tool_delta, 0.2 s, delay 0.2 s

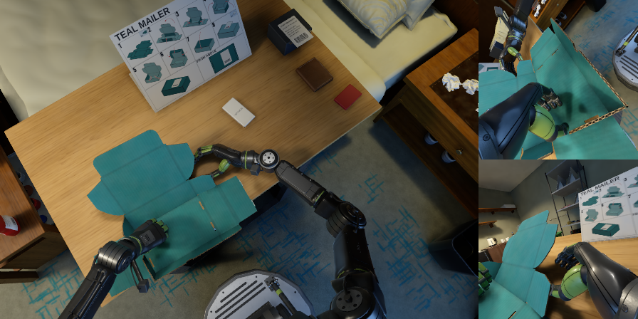R -117 1087 316, -79 44 -42, -59 -36 73, 44, tips 15 17 125, 21 77 125, 3 76 126, -12 77 122, -27 79 109. L -262 1103 86, -26 97 3, -78 -19 -59, 38, tips 15 -20 124, 21 -70 124, 4 -74 125, -13 -75 122, -28 -77 109. Base. Camera 1125, 0 95 30, 100 -1 0

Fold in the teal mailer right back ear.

R543472510500500511501t500500500i499500500r500500500l500500500 L503502509498501500507t500500500i500486502r500500500l500500500 B500500500
